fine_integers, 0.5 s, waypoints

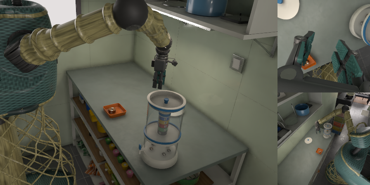R 716 -206 296, -1 0 -100, -61 -79 1, 51. Base. Camera 162 -1319 884, 33 82 -47, 94 -33 7
71592,-20622,29626,29684,-10067,-94,5089,0,0,0

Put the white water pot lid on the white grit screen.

82461,-10353,16178,29755,-10099,-9,5089,-1,0,0
